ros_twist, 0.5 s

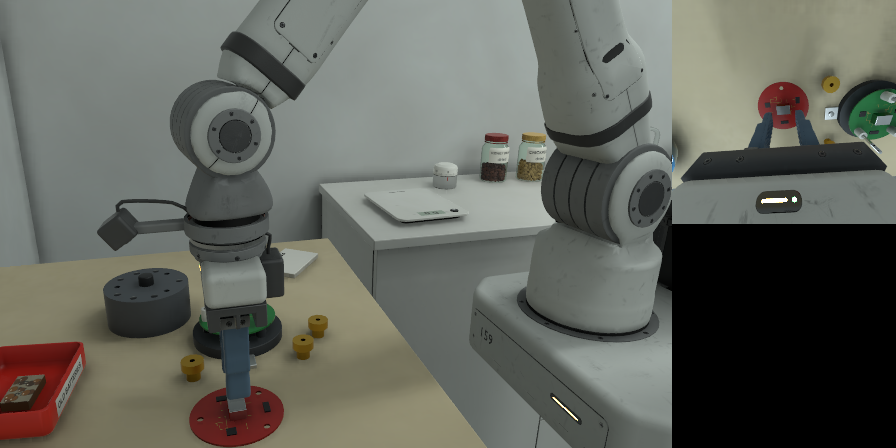R 508 67 47, 0 0 -100, -2 -100 0, 32. Base. Camera 552 519 343, -28 -90 -32, -96 29 1

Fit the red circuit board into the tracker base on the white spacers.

twist: {linear: {x: 0.000, y: 0.002, z: -0.014}, angular: {x: 0.00, y: 0.00, z: 0.00}}
gripper: {position: 0.032}
cmd_vel: {linear: {x: 0.000, y: 0.000}, angular: {z: 0.000}}
